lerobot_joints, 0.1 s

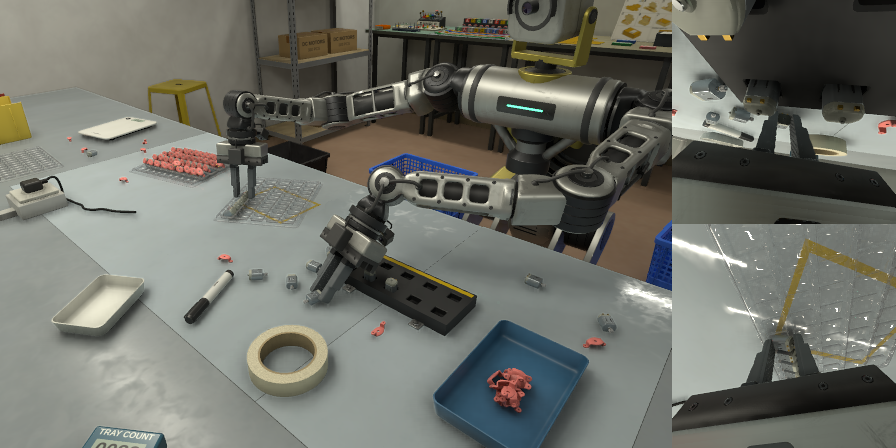R joints 43 65 -24 76 -108 97 147, 462 -506 23, 15 9 -98, -50 86 0, 27. L joints 78 -2 -84 63 44 -66 57, 610 -95 16, 62 -17 -77, 26 97 0, 18. Torso joints 239. Base. Camera 1046 352 486, -64 -60 -48, -68 73 -2
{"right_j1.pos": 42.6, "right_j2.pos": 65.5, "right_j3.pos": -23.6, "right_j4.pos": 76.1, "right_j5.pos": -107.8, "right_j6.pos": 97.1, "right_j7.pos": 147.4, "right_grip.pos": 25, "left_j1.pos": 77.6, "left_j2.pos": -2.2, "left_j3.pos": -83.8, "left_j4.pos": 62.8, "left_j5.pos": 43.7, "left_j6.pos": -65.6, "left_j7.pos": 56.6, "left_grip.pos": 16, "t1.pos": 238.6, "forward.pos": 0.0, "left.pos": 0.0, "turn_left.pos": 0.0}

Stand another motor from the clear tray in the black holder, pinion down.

{"right_j1.pos": 42.8, "right_j2.pos": 65.4, "right_j3.pos": -23.7, "right_j4.pos": 76.0, "right_j5.pos": -107.8, "right_j6.pos": 97.3, "right_j7.pos": 147.4, "right_grip.pos": 1, "left_j1.pos": 77.8, "left_j2.pos": -2.2, "left_j3.pos": -83.7, "left_j4.pos": 63.0, "left_j5.pos": 43.8, "left_j6.pos": -65.8, "left_j7.pos": 56.5, "left_grip.pos": 0, "t1.pos": 238.5, "forward.pos": -0.1, "left.pos": 0.0, "turn_left.pos": 0.0}
